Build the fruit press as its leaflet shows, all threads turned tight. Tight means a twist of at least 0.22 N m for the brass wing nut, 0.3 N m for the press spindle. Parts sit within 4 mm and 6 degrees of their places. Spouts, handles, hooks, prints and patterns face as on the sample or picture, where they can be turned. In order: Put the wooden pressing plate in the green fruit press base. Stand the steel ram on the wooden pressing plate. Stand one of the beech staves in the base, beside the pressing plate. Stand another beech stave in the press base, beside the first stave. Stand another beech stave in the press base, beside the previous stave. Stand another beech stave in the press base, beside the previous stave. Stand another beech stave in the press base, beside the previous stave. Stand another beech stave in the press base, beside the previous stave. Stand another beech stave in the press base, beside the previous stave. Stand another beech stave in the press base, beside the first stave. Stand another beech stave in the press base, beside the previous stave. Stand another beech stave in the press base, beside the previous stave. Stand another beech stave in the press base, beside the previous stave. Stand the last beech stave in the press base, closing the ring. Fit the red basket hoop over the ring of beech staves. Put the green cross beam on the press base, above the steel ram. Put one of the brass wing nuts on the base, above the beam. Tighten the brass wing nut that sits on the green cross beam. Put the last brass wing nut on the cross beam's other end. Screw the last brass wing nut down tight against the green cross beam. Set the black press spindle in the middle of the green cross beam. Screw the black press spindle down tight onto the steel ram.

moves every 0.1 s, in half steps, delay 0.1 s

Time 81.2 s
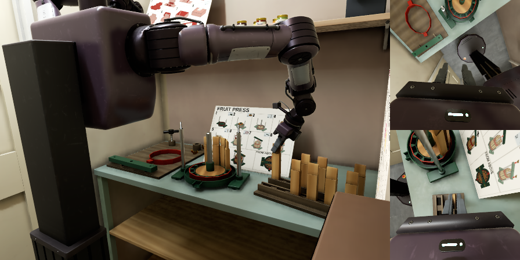C514 R574583505464587535570500572008e562488419 L447507516500600500531500405034e370435517

R476428495500518500500
R463438496500530500500
R452450494500534500500e497492441
R445456493500534500500
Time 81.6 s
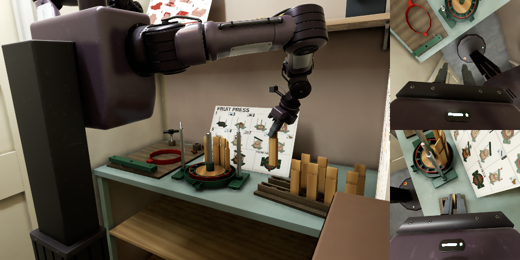C514 R569569504471587540581500559008e562485406 L447507516500600500531500405034e370435517

R437466496501536502500
R434474495501536502500
R432480496500534500500
R431486502500534500500 L497500499
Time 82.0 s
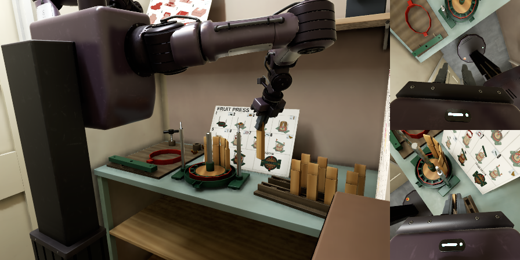C514 R555562503483586547594500535008e561486396 L447507516500600500531500405034e370435517

R431492506500534500500
R433498512501536502500
R436504522501536502500e507490547
R440510531503534501500e508488565
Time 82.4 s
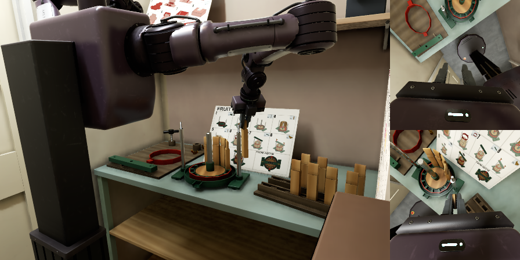C514 R541561505496586550600500508008e561485401 L447507516500600500531500405034e370435517

R448516538507534500500e506494573
R456524543511534498500
R466532544511534498500
R475536543511534498500
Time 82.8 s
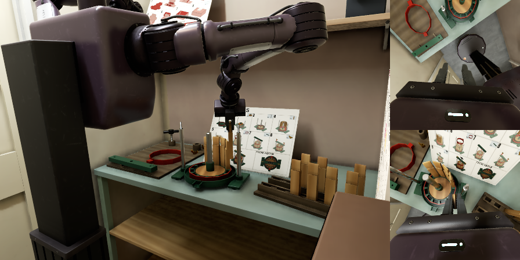C514 R531566514510583554598500483008e562485418 L447507516500600500531500405034e370435517

R484546535512532497500
R489552525511532496500
R494552510508524498500e489528551
R499544503505514497500
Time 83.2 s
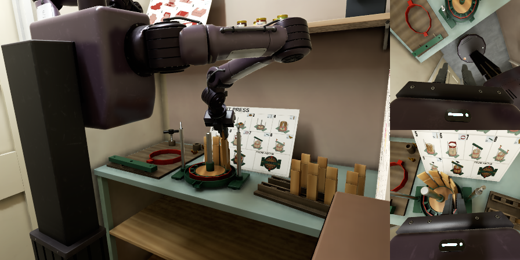C514 R527577521525579556591500459008e560492432 L447507516500600500531500405034e370435517

R502524499502508499500
R500506496
hold
R499498498
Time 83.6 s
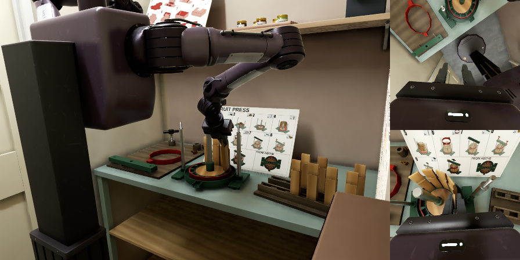C514 R528581521528578556589500455008e559494434 L447507516500600500531500405034e370435517

R498498501502500499500
R500494500505500497500
R501494497507500496500
R501504497505500497500
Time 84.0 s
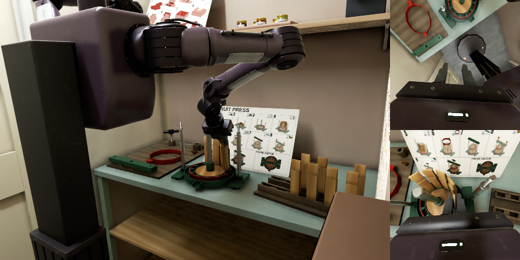C514 R528581522529576558589500455008e559494433 L447507516500600500531500405034e370435517

R498516497
R500512493
R501504490498500501500
R504504500491500505500
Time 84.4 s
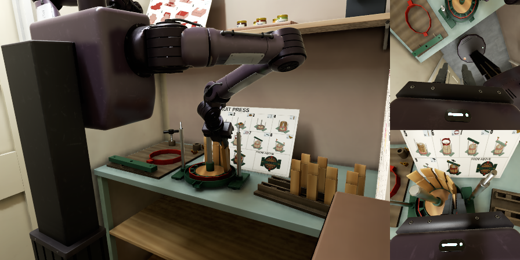C514 R528583521530575559589500455008e560495432 L447507516500600500531500405034e370435517

R510508513482500509500
R511512519482500509500
R508516516485500506500
R503528510490500503500e490504527
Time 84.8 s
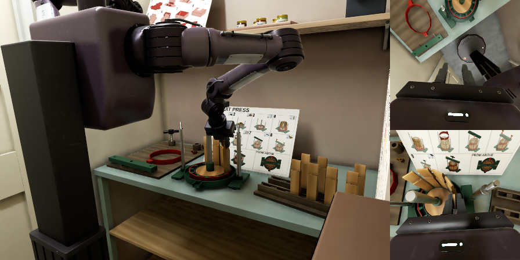C514 R530584524525583550589501455008e558494437 L446507516500600500531500405034e370435517

R502536503
R502536499
hold
R502536499
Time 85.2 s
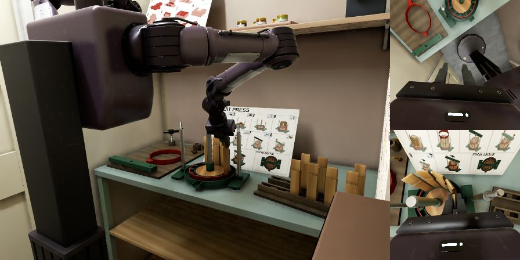C514 R530584525525583549589500454008e558494438 L446507515500600500531500405034e370435517

hold
R502534499
R502520499502500499500
R502504499509500495500
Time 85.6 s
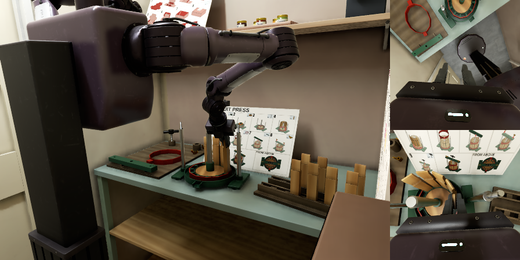C514 R530584525525584549589500454008e558494438 L446507515500600500531500405034e370435517

R499492494513500495500
R493480488515500494500
R485476479514500492500
R482480478512500493500
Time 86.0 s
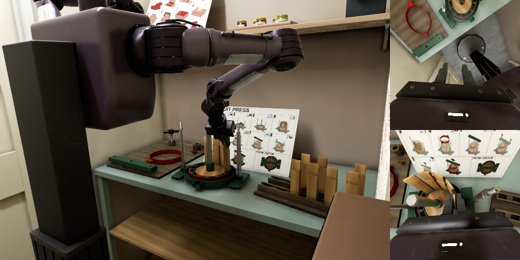C514 R530582524528578556589500455008e559494434 L447508517500600500532500405034e370435517

R489488486
hold
hold
hold
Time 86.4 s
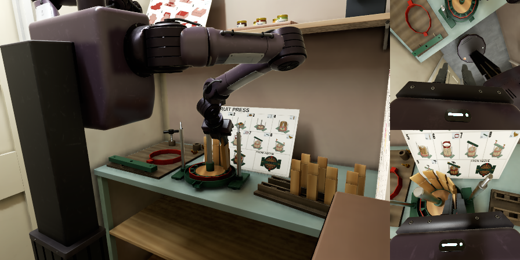C514 R528580521530575559589500454008e559494433 L446507516500600500531500405034e370435517

hold
hold
R497498495e500494504
R499498494
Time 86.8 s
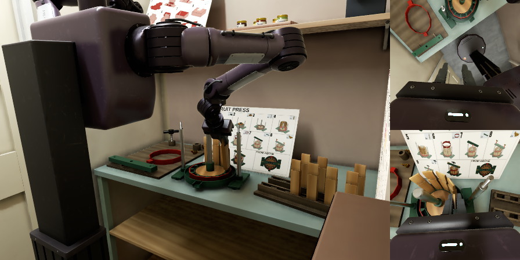C514 R528581522530575559589500454008e559494433 L447507516500600500531500405034e370435517

hold
hold
hold
hold
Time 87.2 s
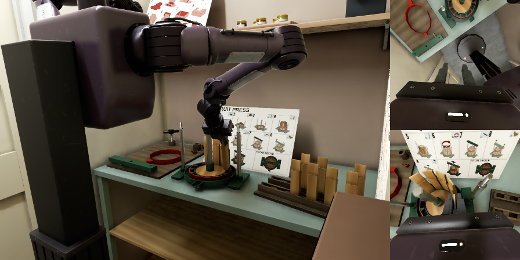C514 R528581521530575559589500455008e559494433 L447507516500600500531500405034e370434517

R498502501
R499508505499500503500
R499516503
R499518498
